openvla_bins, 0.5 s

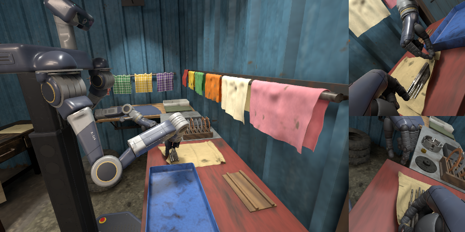R -36 188 829, -18 94 29, 0 -29 96, 0, tips 16 42 123, 17 55 124, 7 45 63, -11 43 56, -22 42 51. L -123 133 975, 36 92 11, -80 25 55, 22, tips 15 -21 124, 15 -73 126, 7 -43 74, -10 -40 66, -22 -39 60. Base. Camera 1290, -5 -96 -29

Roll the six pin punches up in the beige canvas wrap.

131 127 128 128 127 132 0 128 128 128 128 128 128 128 128 128 128 128 128 128 128 128 124 129 124 118 101 108 64 128 129 128 128 127 128 128 128 128 128 128 128 128 128 128 128 128 128
